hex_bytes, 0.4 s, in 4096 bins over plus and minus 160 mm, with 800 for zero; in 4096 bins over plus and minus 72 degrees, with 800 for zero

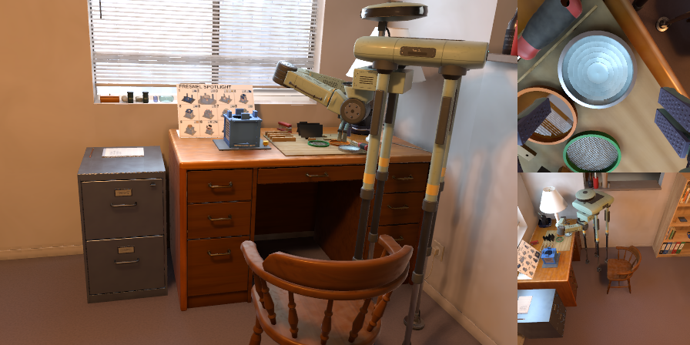R 454 513 2209, -1 100 0, -42 -1 -91, 120. Base. Camera 576, 1 31 95, 100 -5 0

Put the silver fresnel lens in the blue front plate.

8FE7A592D80880680B000800800800
